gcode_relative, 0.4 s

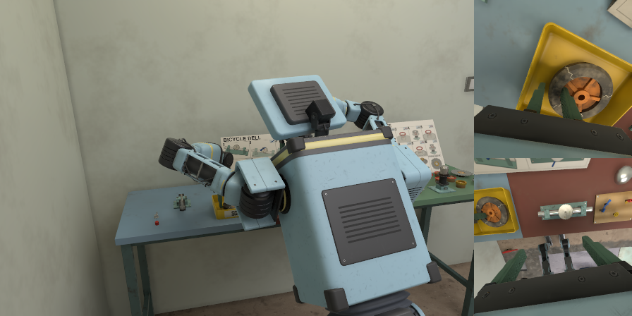R 427 -63 248, 0 0 -100, 0 -100 0, 110. L 526 229 35, 1 -1 -100, 5 -100 1, 31. Base. Camera -804 589 669, 91 -29 -29, -31 -95 -4

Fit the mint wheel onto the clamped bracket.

T2 G91 G1 X-1.3 Y4.6 Z73.8 A0.3 B0.1 C6.1 S30.8
